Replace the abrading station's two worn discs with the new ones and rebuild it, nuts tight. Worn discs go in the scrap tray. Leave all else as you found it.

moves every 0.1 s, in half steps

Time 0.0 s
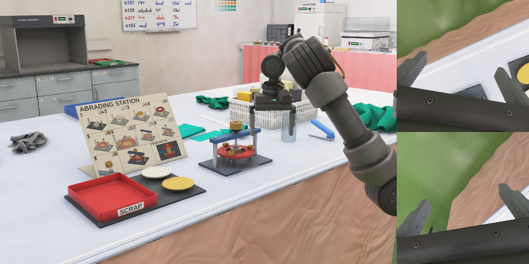C516 R683585594500600500400500500110e724523531 L558590566500600500400500500110e567526503

hold
R500498500 L500498500
R500492500e500492500 L500492500e500492500
R500482500e500482500 L500482500e500482500
R502472499e500472500 L502472499e499472498
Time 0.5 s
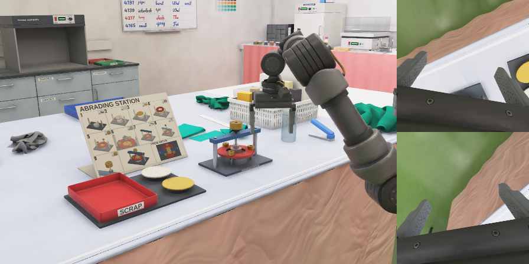C516 R683583594500600500400500500110e724522531 L557588566500600500400500500110e568524503

R502466499e500466500 L502466499e497466500
R500458500e500458500 L500458500e500460500
R500452500e499454498 L500452500e503454500
R500444500e498454497 L500444500e508450501
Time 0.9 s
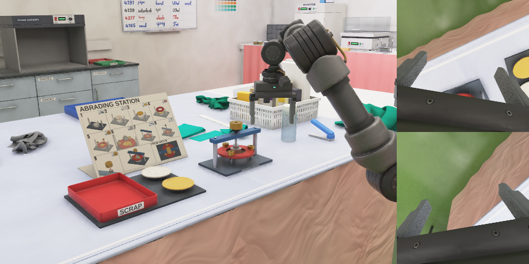C516 R683575594500600500400500500110e724514531 L557580566500600500400500500110e568516503

R502446499e499454498 L502444499e507450502
R502450499e499454498 L502448499e504452502
R500456500e500456500 L500454500e501454502
R500458500e500456500 L498458501e500456500
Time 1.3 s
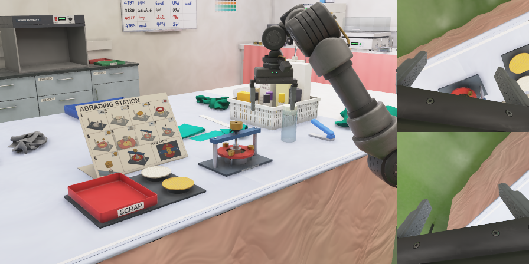C516 R683563594500600500400500500110e724505531 L558568566500600500400500500110e569507504

R500458500e500456500 L500458500e500456500
R500454500e500456500 L500456500e500456500
R500456500e500456500 L502456499e499456498
R500454500e500456500 L502454499e500456500
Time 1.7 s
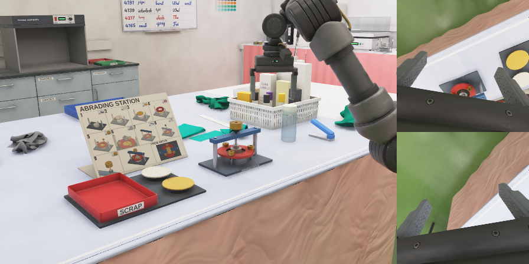C516 R683555594500600500400500500110e724496531 L558560566500600500400500500110e569498504

R502456499e501456502 L500456500e500456500
R500456500e501456502 L500456500e498456501
R500456500e500454500 L500456500e500454500
R501456502e500456500 L500456500e500456500
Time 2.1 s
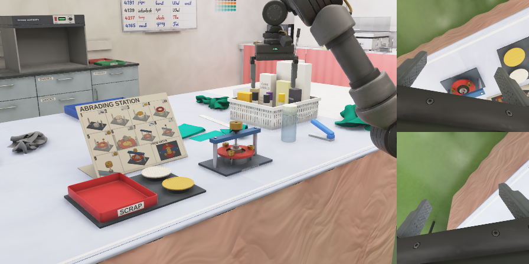C516 R683547594500600500400500500110e724487531 L557552566500600500400500500110e569489504

R502456499e500456500 L500456500e500456500
R502456499e500456500 L502456499e500456500
R500456500e500456500 L502456499e500456500
R500458500e500456500 L500458500e497458500
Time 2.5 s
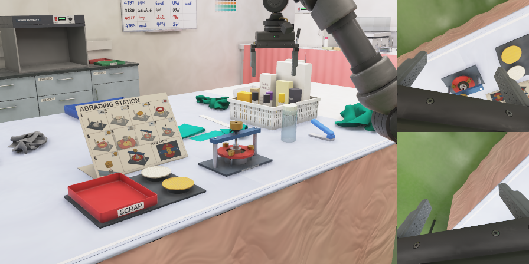C516 R683537594500600500400500500110e724478531 L558542566500600500400500500110e569480503

R500458500e500456500 L500456500e498456501
R500456500e500456500 L500454500e500456500
R502454499e500456500 L500454500e501456502
R502454499e500456500 L501456502e500456500
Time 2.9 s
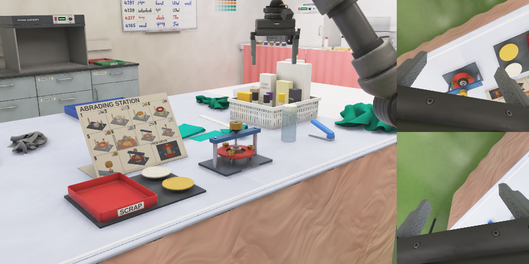C516 R683528594500600500400500500110e724469531 L557533566500600500400500500110e569471504

R500456500e500456500 L502458499e499456498
R500458500e500456500 L502456499e499456498
R500454500e500456500 L500454500e500454500
R500454500e500454500 L500454500e501454502
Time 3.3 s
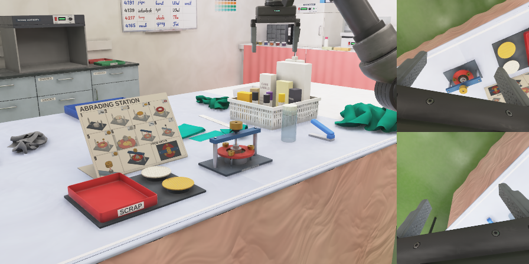C516 R683518594500600500400500500110e724460531 L557524566500600500400500500110e569462504

R502456499e500456500 L500456500e500456500
R502456499e500456500 L502456499e500456500
R500460500e501456502 L500460500e496460498
R500468500e504456505 L500468500e489462498
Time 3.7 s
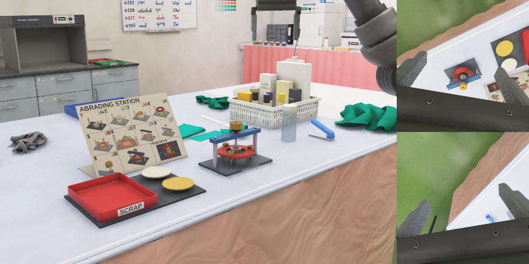C516 R683510594500600500400500500110e724451531 L557515566500600500400500500110e569453503

R500478500e504466505 L500476500e490472497
R500486500e501482502 L502486499e496484498
hold
hold
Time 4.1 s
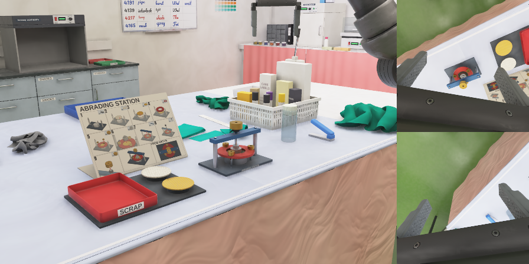C516 R683508594500600500400500500110e724446531 L558513566500600500400500500110e567449503

hold
hold
L500498500 B500500501
B500500508
B500500520
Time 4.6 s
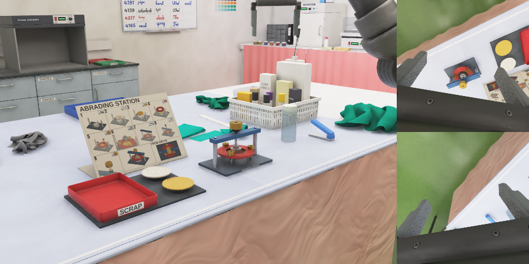C516 R682508594500600500400500500110e724447532 L557513565500600500400500500110e567449502

L499500498 B500500534
L496500495 B500500545
R495498496 B500500556
L496500495 B500500565
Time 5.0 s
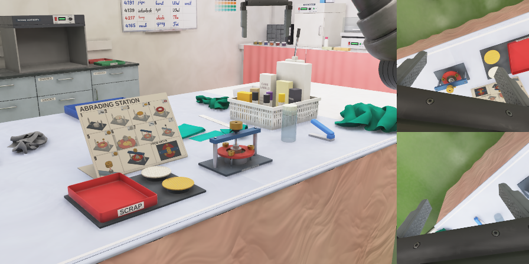C516 R667508593500600500401500488110e716447536 L547513549500600500401500488110e564449488

B500500572
B500500577
R499500498 B500500580
L500498497 B500500580
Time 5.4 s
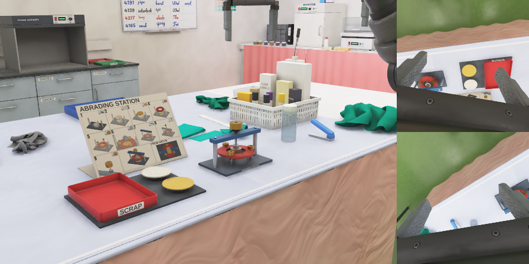C516 R641508586500600500406500467110e701447541 L533513517500600500406500467110e563449461

B500500580
R502498499 B500500576
B500500571
B500500562
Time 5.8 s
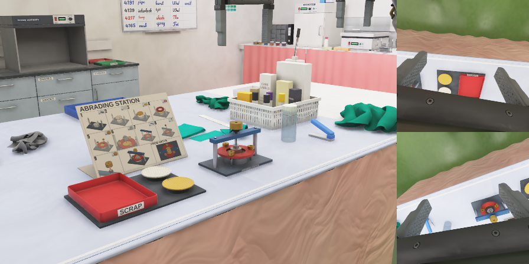C516 R616508573500600500416500446110e685447543 L526513482500600500416500446110e569449435

L502498503 B500500551
R504500505 B500500542
B500500529
L501500504 B500500517
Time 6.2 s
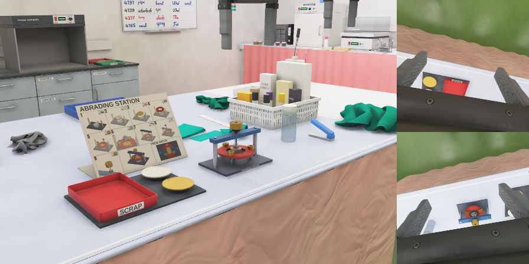C516 R604508564500600500423500436110e676447543 L526513462500600500423500436110e574449420

R502500503 L502500506 B502500505
B509500501
B520500500
R498502507 B531500501
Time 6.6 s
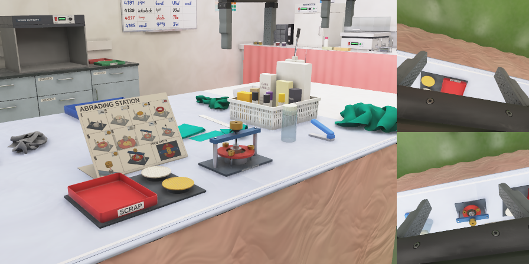C516 R602507565500600500424500435110e673447546 L526513462500600500424500435110e572449422

B541500502
B551500503
L494502505 B558500504
B564500504
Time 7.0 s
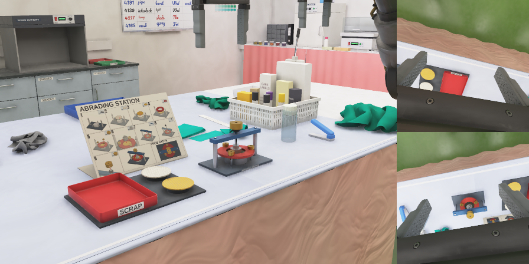C516 R587508581500600500424500435110e660447561 L511513477500600500424500435110e560449437

B567500504
B570500504
B568500505
B566501505
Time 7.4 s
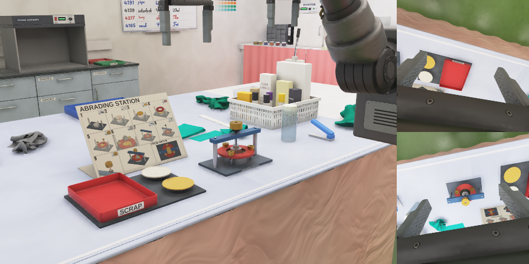C516 R567508602500600500425500434110e640447582 L493513498500600500425500434110e542449457

B563501505
B558500503
B550500501
B541500502
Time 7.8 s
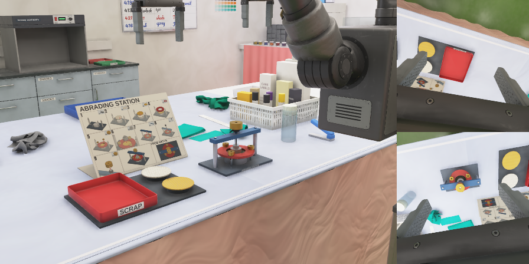C516 R550508619500600500426500433110e623447600 L476513514500600500426500433110e526449474

B531500502
B520500501
hold
hold
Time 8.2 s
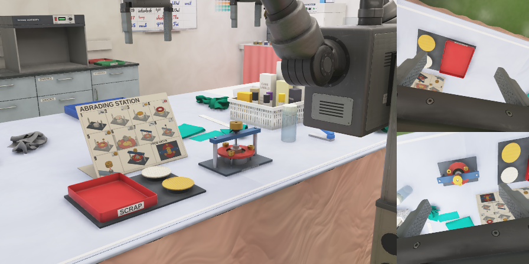C516 R543508626500600500426500433110e617447607 L470513521500600500426500433110e520449481

hold
hold
hold
hold
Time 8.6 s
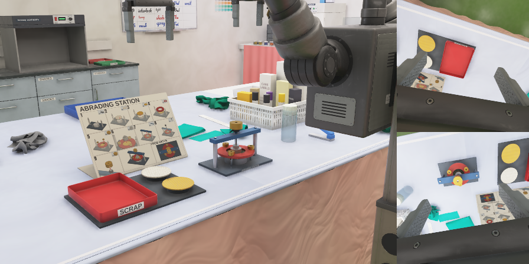C516 R544508625500600500426500433110e617447607 L471513519500600500426500433110e520449480

hold
hold
hold
hold
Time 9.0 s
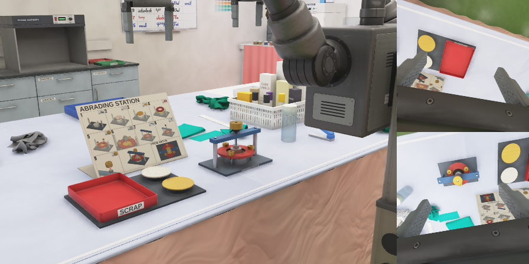C516 R544508625500600500426500433110e617447607 L471513520500600500426500433110e520449480

hold
hold
R500502503500502500500
R501506502500508500500
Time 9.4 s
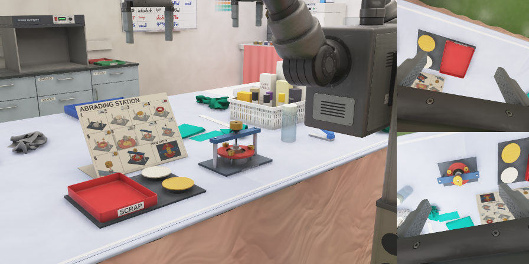C516 R544508626500600500426500433110e617447607 L471513520500600500426500433110e520449480

R502510503500512500500
R502514506497518500500
R501518512497522500500
R501524514497528500500
